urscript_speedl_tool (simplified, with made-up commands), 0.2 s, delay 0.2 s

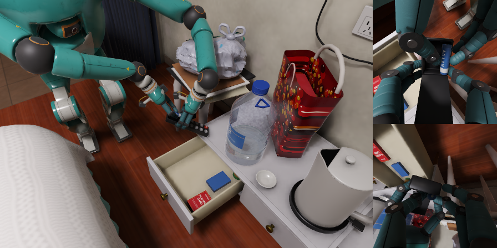R -64 658 693, 52 85 0, -27 16 95, 18, tips 0 -23 146, 12 22 147, -12 3 144. L -35 679 669, -44 89 5, 8 -1 100, 43, tips 0 31 145, 12 -29 146, -12 -29 146. Camera 1086, -1 72 69, 100 2 0

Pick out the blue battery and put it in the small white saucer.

right: speedl(in_tool([-0.005, -0.005, -0.004, 0.00, 0.00, 0.00]), a=5)
right: rq_move(224)
right: set_thumb([0.000, 0.000, 0.000])
right: set_index([0.000, 0.000, 0.000])
right: set_middle([0.000, 0.000, 0.000])
left: speedl(in_tool([0.000, 0.000, 0.000, 0.00, 0.00, 0.00]), a=5)
left: rq_move(197)
left: set_thumb([0.000, 0.000, 0.000])
left: set_index([0.000, 0.000, 0.000])
left: set_middle([0.000, 0.000, 0.000])
